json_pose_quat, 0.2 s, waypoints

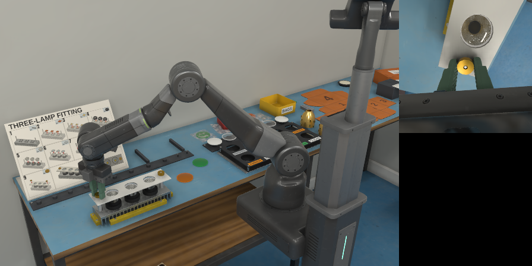R 403 548 108, 0 0 -100, -92 -40 0, 25. Base. Camera -808 946 975, 74 -50 -46, -56 -83 -1
{"arm": {"position": [0.403, 0.548, 0.108], "rotation": [0.001, 0.837, -0.546, 0.000], "gripper": 0.025}, "base": [0.000, 0.000, 0.000]}

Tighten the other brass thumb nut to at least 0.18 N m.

{"arm": {"rotation": [0.001, 0.671, -0.741, 0.000], "gripper": 0.016}}
